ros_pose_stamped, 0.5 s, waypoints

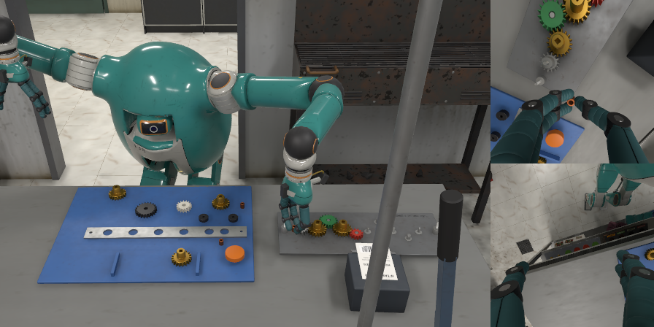R 301 -319 211, 0 0 -100, 0 100 0, 126, tips 0 -75 146, 12 74 147, -12 74 147. L 477 515 91, 1 0 -100, 76 65 1, 1, tips 0 11 145, 12 -6 147, -12 -7 146. Base. Camera 1402 625 902, -80 -20 -56, -24 97 0
right_pose: {position: {x: 0.3009, y: -0.3192, z: 0.2107}, orientation: {x: 0.000, y: 1.000, z: 0.000, w: 0.002}}
right_gripper: {position: 0.1261}
right_thumb: {thumb_x: 0.0000, thumb_y: -0.0749, thumb_z: 0.1456}
right_index: {index_x: 0.0115, index_y: 0.0737, index_z: 0.1467}
right_middle: {middle_x: -0.0115, middle_y: 0.0737, middle_z: 0.1467}
left_pose: {position: {x: 0.4775, y: 0.5147, z: 0.0914}, orientation: {x: 0.419, y: 0.908, z: 0.003, w: 0.003}}
left_gripper: {position: 0.0006}
left_thumb: {thumb_x: 0.0000, thumb_y: 0.0114, thumb_z: 0.1453}
left_index: {index_x: 0.0115, index_y: -0.0056, index_z: 0.1468}
left_middle: {middle_x: -0.0115, middle_y: -0.0070, middle_z: 0.1464}
base: {forward: 0.0000, left: 0.0000, turn_left: 0.000}

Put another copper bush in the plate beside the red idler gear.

right_pose: {position: {x: 0.3008, y: -0.3192, z: 0.2108}, orientation: {x: 0.000, y: 1.000, z: -0.001, w: 0.002}}
right_index: {index_x: 0.0115, index_y: 0.0736, index_z: 0.1468}
right_middle: {middle_x: -0.0115, middle_y: 0.0736, middle_z: 0.1468}
left_pose: {position: {x: 0.3823, y: 0.6702, z: 0.0840}, orientation: {x: 0.604, y: 0.797, z: 0.002, w: -0.001}}
left_gripper: {position: 0.0000}
left_thumb: {thumb_x: 0.0000, thumb_y: 0.0089, thumb_z: 0.1445}
left_index: {index_x: 0.0115, index_y: -0.0035, index_z: 0.1460}
left_middle: {middle_x: -0.0115, middle_y: -0.0048, middle_z: 0.1456}
